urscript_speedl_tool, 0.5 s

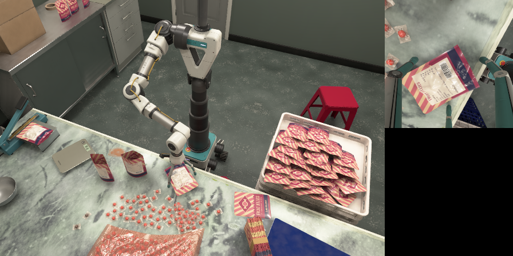R -85 1332 818, 0 100 0, 52 0 85, 175, tips 0 -96 200, 83 48 200, -83 48 200. Base. Camera 1349, 0 75 66, 100 0 0

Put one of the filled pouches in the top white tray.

speedl(in_tool([-0.001, 0.000, 0.001, 0.00, 0.00, 0.00]), a=5)
rq_move(19)
set_thumb([0.000, 0.022, 0.000])
set_index([-0.018, -0.010, 0.000])
set_middle([0.018, -0.010, 0.000])
set_base([0.000, 0.000, 0.000])
